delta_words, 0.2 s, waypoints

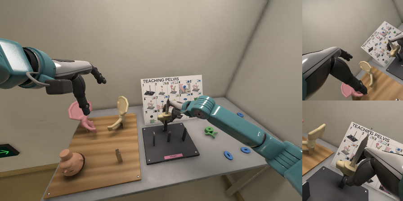R 86 406 433, -39 92 10, -16 -17 97, 52, tips 15 14 124, 24 81 125, 7 81 125. L -168 169 275, 5 95 32, -9 32 -94, 96, tips 15 12 123, 21 -106 124, 4 -106 125. Base. Head -10 35. Camera 533, 0 57 82, 100 0 0

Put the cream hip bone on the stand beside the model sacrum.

R right 6 up 24 near 1 tipnear 1 cw 1 open 1t500499501i500500500m500500500 L left 19 down 11 near 2 tipnear 1 cw 5 tipleft 3 E500500
